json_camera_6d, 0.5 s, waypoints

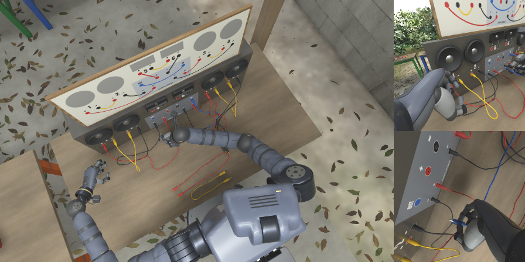R -182 44 1254, -84 24 50, 50 -3 86, 0, tips 16 36 105, 19 56 108, 7 45 62, -10 43 56, -22 42 51. L -418 180 1148, 44 -15 89, 26 96 3, 12, tips 17 -28 106, 17 -66 108, 7 -44 74, -10 -40 66, -21 -39 60. Base. Camera 1355, 0 -29 -96
{"right": {"position": [-0.182, 0.044, 1.254], "rotation": [-0.222, -0.970, 0.094, 0.503, -0.031, 0.864], "gripper": 0.000, "thumb": [0.016, 0.036, 0.105], "index": [0.019, 0.056, 0.108], "middle": [0.007, 0.045, 0.062], "ring": [-0.010, 0.043, 0.056], "little": [-0.022, 0.042, 0.051]}, "left": {"position": [-0.418, 0.180, 1.148], "rotation": [0.860, -0.218, -0.462, 0.263, 0.964, 0.035], "gripper": 0.012, "thumb": [0.017, -0.028, 0.106], "index": [0.017, -0.066, 0.108], "middle": [0.007, -0.044, 0.074], "ring": [-0.010, -0.040, 0.066], "little": [-0.021, -0.039, 0.060]}, "base": [0.000, 0.000, 0.000]}

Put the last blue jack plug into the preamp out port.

{"right": {"position": [-0.224, -0.013, 1.278], "rotation": [-0.027, -0.987, 0.161, 0.368, 0.140, 0.919], "gripper": 0.000, "thumb": [0.021, 0.060, 0.089], "index": [0.024, 0.032, 0.090], "middle": [0.007, 0.045, 0.062], "ring": [-0.010, 0.043, 0.056], "little": [-0.022, 0.042, 0.050]}, "left": {"position": [-0.418, 0.180, 1.148], "rotation": [0.860, -0.217, -0.462, 0.263, 0.964, 0.035], "gripper": 0.011, "thumb": [0.017, -0.028, 0.107], "index": [0.017, -0.066, 0.108], "middle": [0.007, -0.044, 0.074], "ring": [-0.010, -0.040, 0.066], "little": [-0.021, -0.039, 0.059]}, "base": [0.000, 0.000, 0.000]}
